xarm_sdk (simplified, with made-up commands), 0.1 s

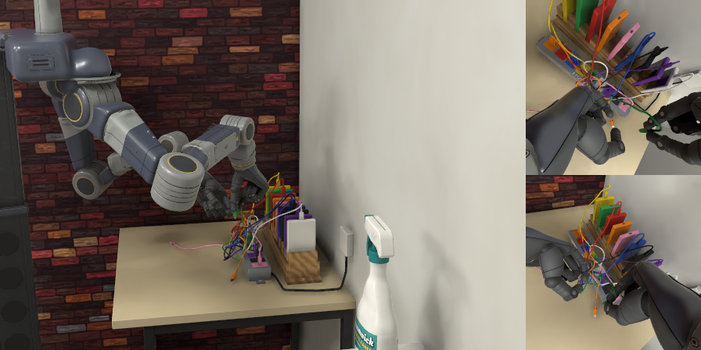R 438 -170 194, -31 14 -94, 90 35 -24, 0, tips 14 35 124, 17 51 125, 7 45 63, -10 42 56, -22 42 51. L 421 -117 164, -1 -87 -49, -69 -35 63, 10, tips 17 -29 106, 18 -64 108, 6 -43 74, -10 -40 66, -22 -39 60. Base. Camera -204 -1754 739, 40 88 -26, 91 -41 -1
right.set_servo_cartesian([438.3, -170.1, 194.4, -165.7, -13.8, 108.0])
right.set_gripper_position(0)
right.move_thumb(14.4, 34.6, 124.3)
right.move_index(16.7, 50.8, 125.3)
right.move_middle(6.7, 44.7, 63.0)
right.move_ring(-9.9, 42.4, 55.9)
right.move_little(-21.7, 41.9, 50.7)
left.set_servo_cartesian([421.0, -117.4, 164.0, 127.6, -36.9, -25.3])
left.set_gripper_position(88)
left.move_thumb(17.5, -28.9, 106.4)
left.move_index(17.6, -64.5, 107.7)
left.move_middle(6.4, -43.3, 74.1)
left.move_ring(-9.9, -40.2, 66.0)
left.move_little(-21.7, -38.6, 59.7)
base.move(0.0, 0.0, 0.0)

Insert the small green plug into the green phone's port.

right.set_servo_cartesian([452.7, -146.0, 204.3, -167.0, -13.3, 115.8])
right.set_gripper_position(4)
right.move_thumb(16.4, 47.1, 120.3)
right.move_index(18.9, 38.4, 120.3)
right.move_middle(6.7, 44.7, 62.9)
right.move_ring(-10.4, 41.9, 56.4)
right.move_little(-21.3, 41.9, 50.6)
left.set_servo_cartesian([429.4, -100.9, 168.6, 123.1, -31.9, -19.2])
left.move_thumb(17.4, -28.9, 106.7)
left.move_index(17.8, -64.6, 107.4)
left.move_middle(6.3, -43.3, 73.5)
left.move_ring(-9.9, -40.4, 65.9)
left.move_little(-21.4, -38.7, 59.6)
base.move(0.0, -0.1, 0.0)
